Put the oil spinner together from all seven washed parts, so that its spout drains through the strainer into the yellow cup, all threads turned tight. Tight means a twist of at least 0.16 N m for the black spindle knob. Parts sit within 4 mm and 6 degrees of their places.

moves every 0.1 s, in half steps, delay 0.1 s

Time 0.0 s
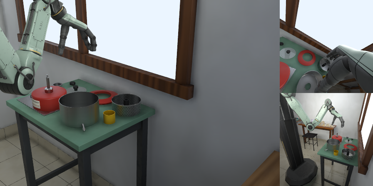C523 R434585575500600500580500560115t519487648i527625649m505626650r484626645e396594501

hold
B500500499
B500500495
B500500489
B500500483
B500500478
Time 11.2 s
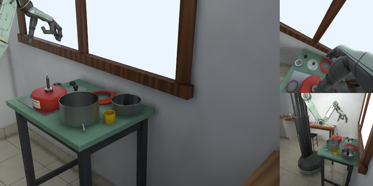C523 R388586620500600500584500554115t519487648i530624650m508625650r486548581e344594549

R557534453t500511500i500489500m500489500
R572542442t500510500i500490500m500489500
R581548435t500510500i500496500m500489500
R585550433t500505500i500496500m500495500
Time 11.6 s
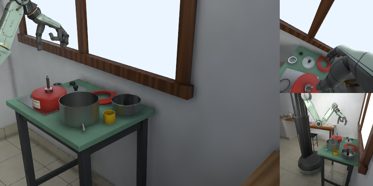C523 R400593611500600500584500554091t520500649i530609650m508612650r486548580e347597539

R585552433t500501500i501500500m500499500
R585552433499496498500t500510500i500495500m500496500r500500498
R585550430499488498500t500501500i500499500m500498500r501500500
R583550431502476499500t500506500i500497500m500497500
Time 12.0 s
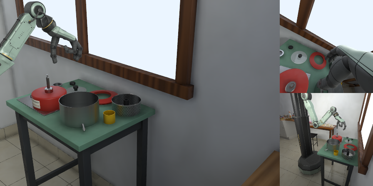C523 R419604597499600500583501555081t520506649i531606650m508607650r486549580e350600528

R580546436502462499500t500497500i500501500m500501500r500500501
R576544439500452497500
R573542444500446497500
R570540446500444500500
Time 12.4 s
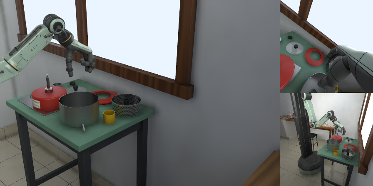C523 R437615583500600500565500576077t520509649i531604650m508605650r487548580e357600520

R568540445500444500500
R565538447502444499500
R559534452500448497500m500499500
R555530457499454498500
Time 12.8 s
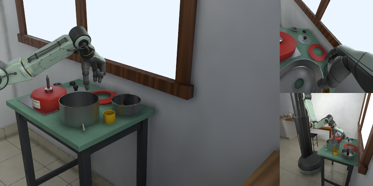C523 R451623573499600500533500594078t520508649i531604650m508605650r487548580e372595517

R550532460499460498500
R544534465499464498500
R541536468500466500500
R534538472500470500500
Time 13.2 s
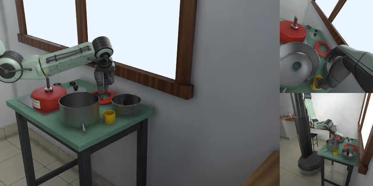C523 R464631563500600500496500600078t520508649i531604650m508604650r487548580e387586516

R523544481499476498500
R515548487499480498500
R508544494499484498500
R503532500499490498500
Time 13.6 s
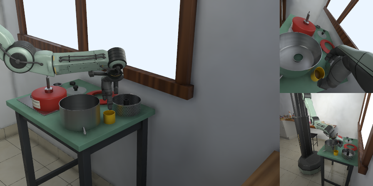C523 R470641559500600500476500597078t520508649i531604650m508604650r487548580e398576516

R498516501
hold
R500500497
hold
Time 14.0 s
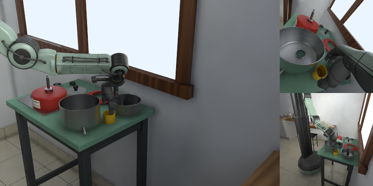C523 R470645559500600500471500596078t520508649i531604650m508604650r487548580e400574516

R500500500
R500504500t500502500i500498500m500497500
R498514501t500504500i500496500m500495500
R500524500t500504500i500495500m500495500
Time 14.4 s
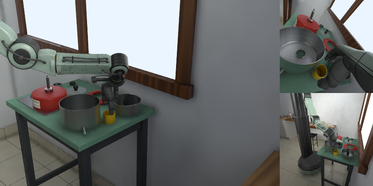C523 R470645558500600500472500596077t520508649i531604650m508604650r487548580e400574516

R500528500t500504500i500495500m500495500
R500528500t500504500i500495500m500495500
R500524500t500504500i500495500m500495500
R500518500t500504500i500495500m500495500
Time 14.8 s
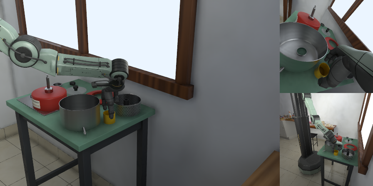C523 R470651558500600500472500596068t520512649i530599650m508598650r487548580e402572517

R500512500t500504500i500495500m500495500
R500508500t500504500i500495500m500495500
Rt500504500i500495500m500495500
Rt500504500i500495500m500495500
